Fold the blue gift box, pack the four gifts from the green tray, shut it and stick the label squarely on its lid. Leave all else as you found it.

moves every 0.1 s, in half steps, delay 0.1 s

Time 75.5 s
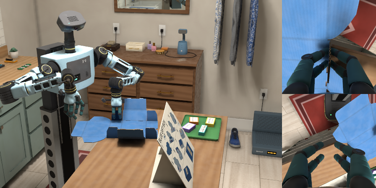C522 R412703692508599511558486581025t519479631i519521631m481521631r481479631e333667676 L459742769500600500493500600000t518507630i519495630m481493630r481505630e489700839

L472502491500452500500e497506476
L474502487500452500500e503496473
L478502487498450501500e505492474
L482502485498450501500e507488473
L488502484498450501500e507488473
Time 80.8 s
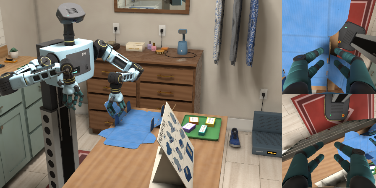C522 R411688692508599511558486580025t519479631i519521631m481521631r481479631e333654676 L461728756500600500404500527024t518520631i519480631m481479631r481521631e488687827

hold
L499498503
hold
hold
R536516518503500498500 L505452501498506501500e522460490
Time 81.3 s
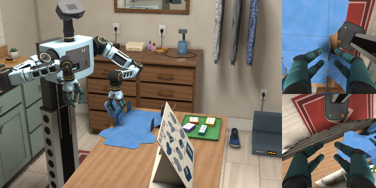C522 R411686692508599511558486581025t519479631i519521631m481521631r481479631e333650676 L461727756500600500404500527024t518520631i519480631m481479631r481521631e488684827

R572532536509500495500 L516410500497516499500e540420486
R604546550511500491500 L545410494495546499500e546408499
R615548553513500490500 L573444490492574498500e535426516
R616548555513500490500 L592478487489596497500e524446530
R613548558513500490500 L600488485488604495500e518462534
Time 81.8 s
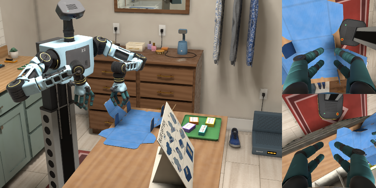C522 R430694700513597519557477579025t519479631i519521631m481521631r481479631e352666673 L470714754500600496419503559024t518520631i519480631m481479631r481521631e495671828

R612548557512500488500 L603492486487606494500e513468530
R612548557512502488500 L602492484485608495500e510472524
R613548554512502488500 L602494484485608495500e506482518
R613548554512502488500 L604494483485608495500e504486507
R613550554512500488500 L604494483485608495500
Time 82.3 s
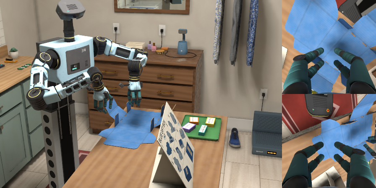C522 R454703711518594528555467576025t519479631i519521631m481521631r481479631e373676678 L492712750496599487483512598024t518520631i519480631m481479631r481521631e496666834

R607548551512500488500 L603494481487608494500
R575534537 L603494481486608492500
R540518521 L595494481487602494500
L566494486490572494500
L532496495494540497500
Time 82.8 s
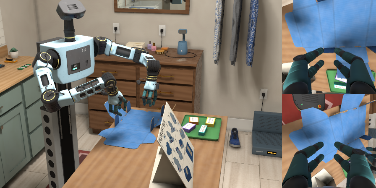C522 R469709718522592533554460574025t519479631i519521631m481521631r481479631e384680683 L511711746488598484548520586024t518520631i519480631m481479631r481521631e497664830

hold
hold
L498502501
hold
hold
hold
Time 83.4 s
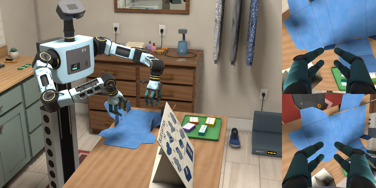C522 R469710718523592533554460574025t519479631i519521631m481521631r481479631e384681683 L514710746487598483557521579024t518520631i519480631m481479631r481521631e497664828

R497500499 L497500499
L497500499
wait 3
B499502498
B496507494
B492514488
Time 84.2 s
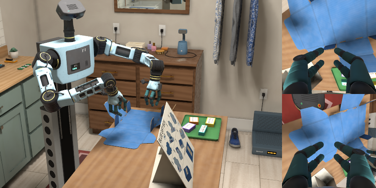C522 R468710717523592533554460574025t519479631i519521631m481521631r481479631e383680684 L513710745487598483557521579024t518520631i519480631m481479631r481521631e497664828

R499500505 B487523481
L498500508 B482531474
R501500509499500498500 B478538468
B475544463
B473550458
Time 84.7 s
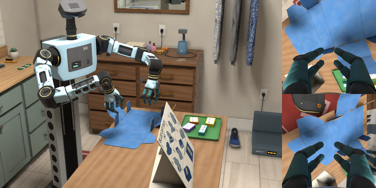C522 R462709729527591530561460568025t519479631i519521631m481521631r481479631e374681703 L510710752486598484565521573024t518520631i519480631m481479631r481521631e502664836

B470555453
R501502502 B468559450
B467563448
B466565446
B465566445
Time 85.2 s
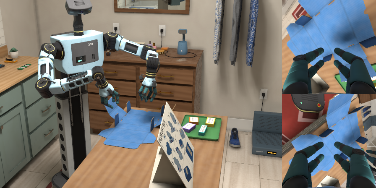C522 R455709749532591525572459557025t519479631i519521631m481521631r481479631e364681740 L506710764483598487577521560024t518520631i519480631m481479631r481521631e513664848

B465565445
B466564446
B467562448
B468559450
B470555454
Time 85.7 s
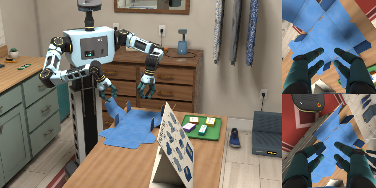C522 R452709771536591519580459543025t519479631i519521631m481521631r481479631e360681773 L504710776481598490586521546024t518520631i519480631m481479631r481521631e524664856

B473550458
B476544464
B480537469
B483529475
B488521481
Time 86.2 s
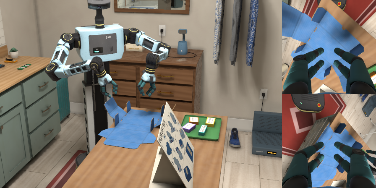C522 R452709788538592514586460532025t519479631i519521631m481521631r481479631e362681808 L505710787480598493592521534024t518520631i519480631m481479631r481521631e537664863

B492513488
B497507494
B500506495
B503511490
B505520482
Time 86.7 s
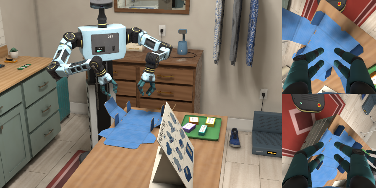C522 R452709791539591513587459529025t519479631i519521631m481521631r481479631e362681812 L504710787480598494593521531024t518520631i519480631m481479631r481521631e539664864

B507529474
B509537467
B511544460
B512551454
B514556448
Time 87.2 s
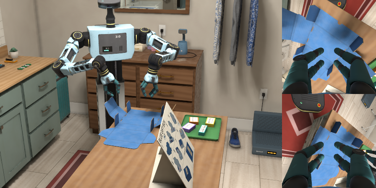C522 R457709790540591508589459519025t519479631i519521631m481521631r481479631e370681820 L509710781479598496596521521024t518520631i519480631m481479631r481521631e550664854

B516560444
B518564441
B518567440
B518568438
B518567438
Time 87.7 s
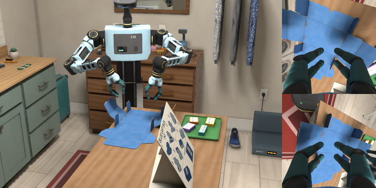C522 R467709786540591499591459499025t519479631i519521631m481521631r481479631e390681837 L516710766479598501598521498024t518520631i519480631m481479631r481521631e574664826

B518566439
B517564441
B516561444
B515556449
B513551454
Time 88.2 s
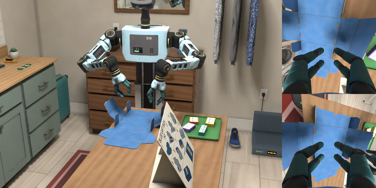C522 R475709781539591491589460480025t519479631i519521631m481521631r481479631e410681847 L518710751479598505595521479024t518520631i519480631m481479631r481521631e588664799

B511545459
B509537466
B507529473
B505521481
B503513488
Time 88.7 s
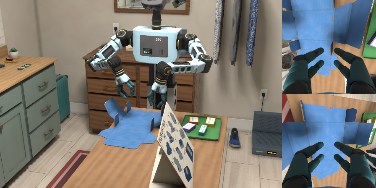C522 R479709778538592487587460470025t519479631i519521631m481521631r481479631e420681850 L519710743480598507592521468024t518520631i519480631m481479631r481521631e592664784

hold
hold
hold
R521544497 L493528483497498490500
R546586487500498500500 L487556466492496479500
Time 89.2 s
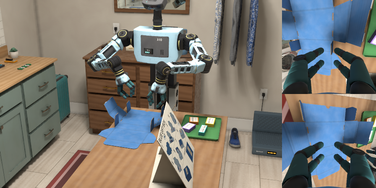C522 R480710778538591486586459469025t519479631i519521631m481521631r481479631e423681850 L518711742481598507592520467024t518520631i519480631m481479631r481521631e592664781

R565622480 L477582472489496469500
R569632480500498500500 L470590492487496466500
R569634483 L475588508489498474500
R566628486497498499500 L486580511
R550606491 L497568506
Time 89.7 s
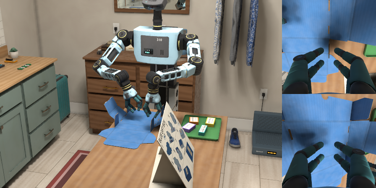C522 R493736773539591488586460470025t519479631i519521631m481521631r481479631e434690847 L514728739500600501595500469024t518520631i519480631m481479631r481521631e578667781

R529576494 L502554503
R511542498 L503534501
R501520502
R502516503500500500500
Rt500496501 L500504500
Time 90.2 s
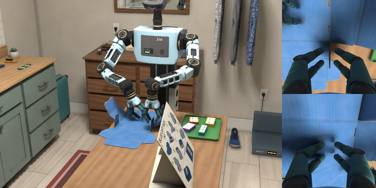C522 R496744772539591487587459471021t519483630i519521631m481521631r481483630e438692847 L514735740500600500595500468024t518520631i519480631m481479631r481521631e576670782

Rt500495502r500495502
Rt500494502r500494502
Rt500493502r500493502
R504514502t500492502r500493502
Rt500492503r500492503 L503500498
Rt500492503r500492503
Rt500491503r500492503
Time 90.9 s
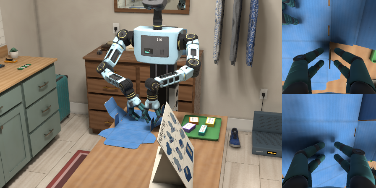C522 R496744772538591487587459471022t519482630i519521631m481521631r481482630e438692846 L514735739500600500595500469024t518520631i519480631m481479631r481521631e576670782

Rr500491503
Rt500491502
Rt500490502r500491503
Rt500490503r500490503
Rt500490503 Lt500510500i500491500m500513498r500486498
Rt500490503r500490503 Lm500519493r500481493
Rt500489502 Li500492500m500519493r500481493
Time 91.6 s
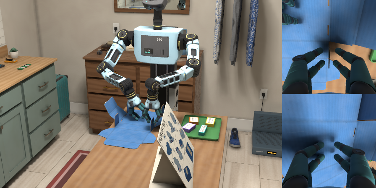C522 R496744772538591487587459471024t519481631i519521631m481521631r481481631e438692846 L514735739500600500595500469037t518527631i519474631m481489629r481511629e576670782

Rr500489502 Lm500518491r500482491
L500502500m500517490r500483490
hold
Rt500489502
Rr500489503
Rt500489503
hold
Rt500489503
hold
hold
Rt500488502
hold
Rr500489502 L498500501
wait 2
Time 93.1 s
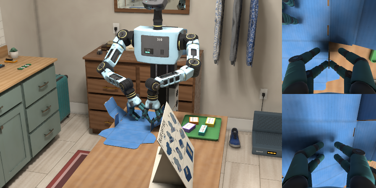C522 R497744772538591487587459471025t519480631i519521631m481521631r481480631e438692846 L514735739500600500595500469044t518530631i519470631m481493627r481507627e576670782

L500496507496500500500
L502492515492500502500
L507486524489500504500
Rr500488502 L510484533487500505500
L513484541487500505500e557492499
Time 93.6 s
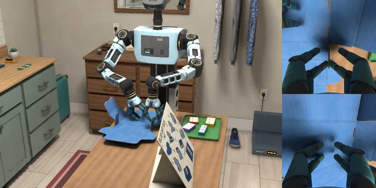C522 R497744772538591487587459471025t519480631i519521631m481521631r481480631e438692846 L515733742498600495595500468044t518530631i519470631m481493627r481507627e582670782

Rr500488503 L514488547484500505500e559492502
L517492553484500505500
L517498557482500506500
L518506559482500506500
L517514557482500506500
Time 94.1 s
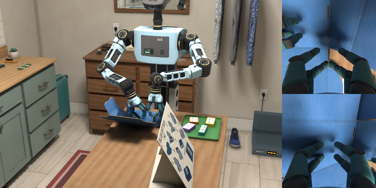C522 R497744772538591487587459471025t519479631i519521631m481521631r481480631e438692846 L518731751495598483595500469044t518530631i519470631m481493627r481507627e592670783

L516522555484500505500
L514528552484500505500
L511532547484502505500
L512534540487502505500
L508534530490500503500
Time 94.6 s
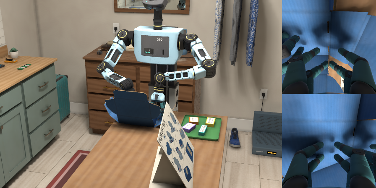C522 R497744772538591487587459471025t519479631i519521631m481521631r481480631e438692846 L521736762490595470595500468044t518530631i519470631m481493627r481507627e602673787

R496512505501500502500 L507532524492500502500
R490476511503500510500 L502526515
R480434521507500519500 L502522508497500499500
R473402532506500526500 L500516504
R469392546502502531500t500506499r500505498
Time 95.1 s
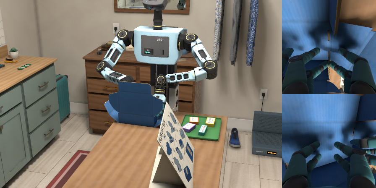C522 R495738774532594489589466471035t518469633i519521631m481521631r481470634e437691846 L522739765488593466595500468044t518530631i519470631m481493627r481507627e603675788

R464416572491504536500t500510498r500509497
R456444598478504538500t500509498r500509497
R450466620471506541500r500506499
R448474628468506540500
R447476631466506541500t500501500
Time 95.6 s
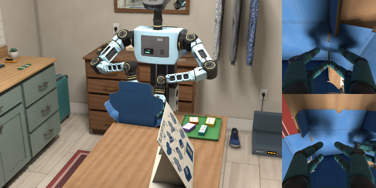C522 R485723794504596474595488470026t519479631i519521631m481521631r481479631e423685854 L522740765488593465595500468043t518530631i519470631m481493627r481507627e603675788

R452484623469506537500
R467514589477504528500
R483542550
R494546517
R499530505
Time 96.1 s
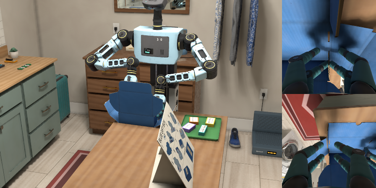C522 R478725810487590459595500469025t519479631i519521631m481521631r481480631e417685865 L522740765488593465595500468043t518530631i519470631m481493627r481507627e603675788

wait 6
R502502499
hold
hold
hold
R502524499t500505500i500496500m500496500r500505500
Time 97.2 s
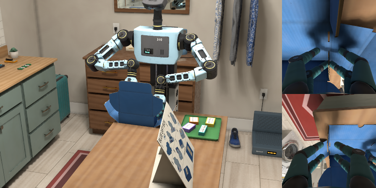C522 R478726810487591460595500469025t519479631i519521631m481521631r481480631e417685865 L522740765488593465595500468043t518530631i519470631m481493627r481507627e603675788

R501544497500498500500
R501558497t500505500i500496500m500496500r500505500
R500554500t500505500i500496500m500496500r500505500e501504506
R501540502t500505500i500496500m500496500r500505500e499500503
Rt500505500i500496500m500496500r500505500
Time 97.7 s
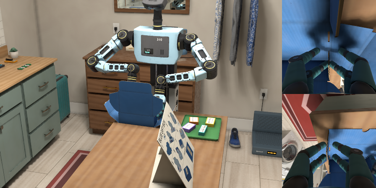C522 R478735809487591460595500469011t519487631i519515631m481515631r481487631e418687867 L522740765488593465595500468043t518530631i519470631m481493627r481507627e603675788

R500510500t500505500i500496500m500496500r500505500
Rt500505500i500496500m500496500r500506500
Rt500505500i500496500m500496500r500506500
R500502500502500499500t500504500i500496500m500496500r500505500
R499498494513500495500t500500499i500496500m500501500
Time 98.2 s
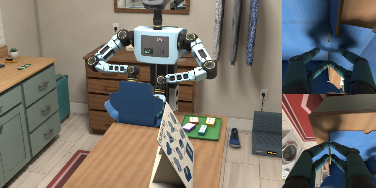C522 R478736809487591460595500469001t518494632i519510631m481511631r481494632e418687867 L522740765488593465595500468043t518530631i519470631m481493627r481507627e603675788

R495494484527500491500t500507497i500490496m500490496r500511495
R491490473546500487500t500520488i500472483m500471483r500528481
R490486464557500483500t500529479i500460466m500459466r500540464
R488484456567500479500t500531477i500458462m500457462r500541461
R488486452572500476500t500529478
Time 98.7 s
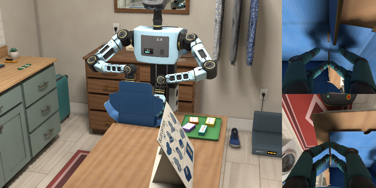C522 R477735805494599484595501469000t518496630i519508630m481509630r481497630e419685862 L522740765489593465595500468043t518530631i519470631m481493627r481507627e603675788

R487490450574500475500
R489496453569502475500m500458463e551482417
R492500467548502483500e538482438
hold
R500502496
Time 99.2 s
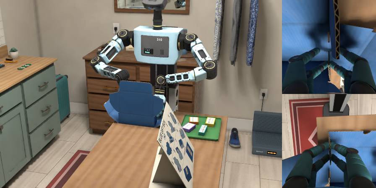C522 R474733797510595530595500470000t518496630i519508630m481509630r481497630e428682845 L522740765489593465595500468043t518530631i519470631m481493627r481507627e603675788

R501502502502500499500
hold
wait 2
Rt500499498i500488491m500458462r500540462
Rt500481501i500508498
Rt500482500
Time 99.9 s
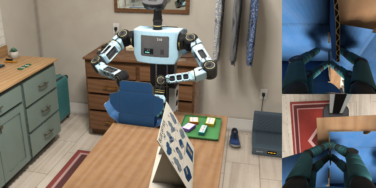C522 R475733797510595530595500470000t518494629i519509630m481508630r481497630e428682845 L522740765489593465595500469043t518530631i519470631m481493627r481507627e603675788

Rt500480501i500508498
Rt500498501i500511501
Rt500506501i500506502
hold
hold
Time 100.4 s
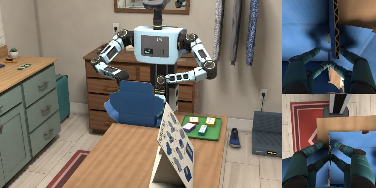C522 R475733797510595531595500470024t518481631i519521629m481509630r481497630e428681845 L522740765489593465595500469043t518530631i519470631m481493627r481507627e603675788

hold
hold
R497510490492500502500
R494518482484500505500
R492526475476500507500
R492534475473502509500
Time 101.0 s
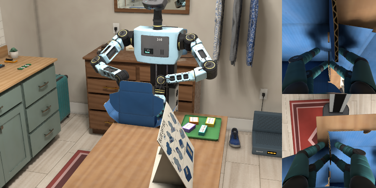C522 R474733796509596527595500470021t518483631i519521630m481509630r481497630e428681845 L522740765489593465595500469043t518530631i519470631m481493627r481507627e603675788

R492544475471502510500
R492550479471500510500
R494554482471500510500
R496552489475500508500
R497540495482500506500
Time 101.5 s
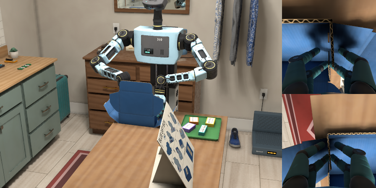C522 R472740790502600508595500469021t518483631i519521630m481509630r481497630e426683848 L522740765489593466595500468043t518530631i519470631m481493627r481507627e603676788

hold
R498514501496500500500
hold
Rt500502500i500499500
hold
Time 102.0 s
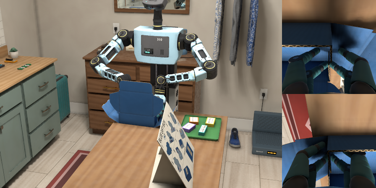C522 R472744789501600500595499469020t518484631i519521630m481509630r481497630e426684850 L522740765489593465595500468043t518530631i519470631m481493627r481507627e603676788

Rt500502500 Lt500483500i500511501
Lt500476497i500519495
Rt500499500 Lt500474493i500519495
Lt500474490i500519493
Lt500475487i500518492
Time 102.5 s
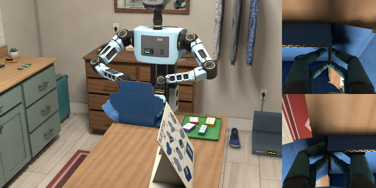C522 R472744789501600500595499469019t518485631i519520630m481509630r481497630e426684850 L522740765489593465595500468000t518503626i519488627m481493627r481507627e603676788

Lt500476485i500517491
Lt500475480
Lt500475476
hold
hold
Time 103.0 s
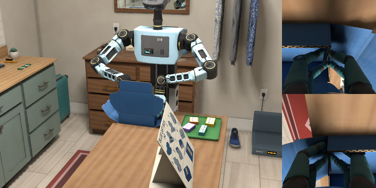C522 R472744789501600500595499469019t518484631i519520630m481509630r481497630e426684850 L522740765489593466595500468000t518496624i519483628m481493627r481507627e603676788

hold
R499508503m500471480r500528480 L500506500490500503500
R499506503m500495498r500505498 L500508500481500507500
Rt500498500i500502500m500503500r500497500 L498508501481500507500
R499504503t500496500i500504500m500504500r500496500 L498508501488498503500
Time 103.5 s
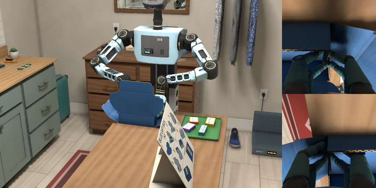C522 R472744789500600500595499469020t518484631i519520630m481510630r481495630e426684850 L523740765485590459595500468000t518495623i519482628m481493627r481507627e605676789

R499498503t500495500i500506500m500509500r500491500
R499486503496500500500t500494500i500502500m500509500r500484500
R499446503474496499500t500495500i500498500
R494406501450494497500t500499500i500496500r500492500
R473384490432492496500t500501500i500497501m500501501
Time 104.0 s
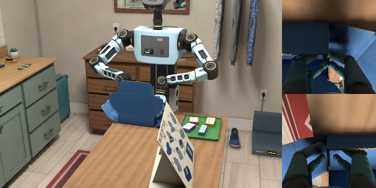C522 R472739789500600493595497470029t518478631i519523630m481520630r481480631e424683851 L522741764485589457595500468000t518495622i519482628m481493627r481507627e605677790

R448386475427492494500t500502500
R424394459427492494500
R419406453430492495500
R439432464450494497500
R465464481
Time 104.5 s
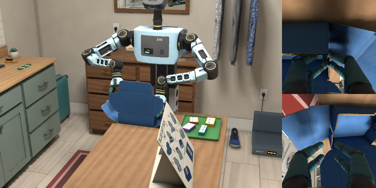C522 R459715781506582443596481482025t518479631i519521631m481520631r481479631e409673872 L522741765485589457595500468000t518495622i519482628m481493627r481507627e605677790

hold
hold
hold
hold
Rt500505500i500515500m500486497r500484500
Ri500518501m500481493r500480502
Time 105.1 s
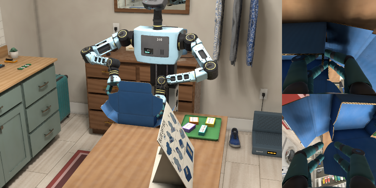C522 R458713780506580440597480483025t518480631i519521631m481520631r481478631e408672874 L522740765485589457595500468000t518494622i519482628m481493627r481507627e605677790

Ri500517500m500481492r500480501
Ri500514500m500482491r500483500
Ri500509499m500484489
Rm500484488
Rm500487488
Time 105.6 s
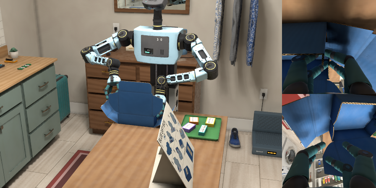C522 R458713780506580440597480483042t518484631i519543631m481492619r481453632e408672874 L522740765485589457595500468000t518494622i519482628m481493627r481507627e605677790

Rm500491490
Rm500494491
Rm500496492
Rm500498493
Rm500498493
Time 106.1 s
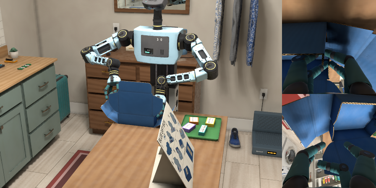C522 R458713780506580440597480483044t518484631i519545631m481480604r481451631e408672874 L522740765485589457595500468000t518494622i519482628m481493627r481507627e605677790

Rm500499493
Rm500499493
R474500504499496498500m500499493
R428498508498490492500m500500493
R383494514497486488500m500500493
